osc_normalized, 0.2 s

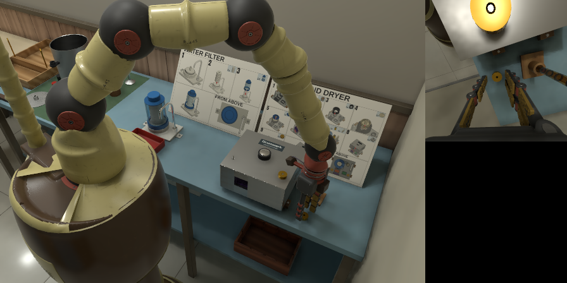R 467 -411 45, 0 -1 -100, 100 -6 0, 45. Base. Camera -236 -666 969, 55 50 -67, 66 -75 -2

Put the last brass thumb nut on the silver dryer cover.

[0.012, -0.001, -0.029, 0.000, 0.000, 0.000, 0.31, 0.000, 0.000, 0.000]
